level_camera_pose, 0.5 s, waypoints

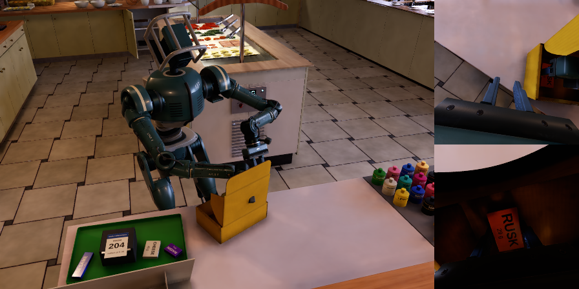R 80 1011 1166, -1 100 -1, -79 -1 -61, 55. L 176 910 1320, 24 86 -45, -81 -7 -58, 30. Base. Camera 1790, -1 50 87, 100 2 0
R520753541499600499421499439055 L544728580524586455419493442030 B500500500

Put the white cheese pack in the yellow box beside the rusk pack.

R520750541499600499421499439065
